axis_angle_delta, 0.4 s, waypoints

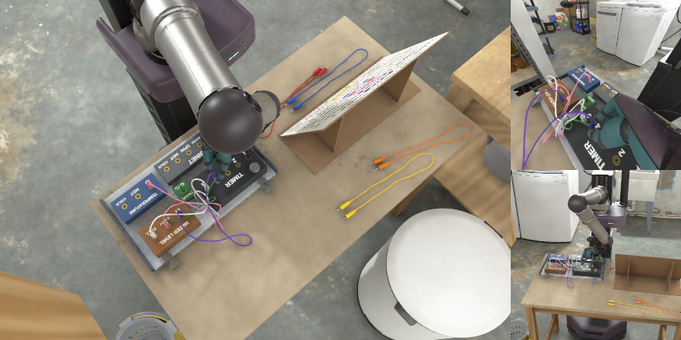R 261 -77 77, 39 -42 -82, -85 -51 -14, 0, tips 14 37 125, 15 59 127, 7 45 64, -10 43 57, -22 41 52. Base. Camera 696 -234 1149, -33 21 -92, 63 77 -5

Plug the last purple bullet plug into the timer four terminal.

position: 0.0 0.1 -0.2; rotation: 0.94 0.33 0.00 0.4; thumb: 0.1 1.1 -0.3; index: 0.1 -1.0 -0.3; middle: 0.0 0.0 0.0; ring: 0.0 0.0 -0.1; little: 0.0 0.0 0.0
base: 0.0 0.0 0.0
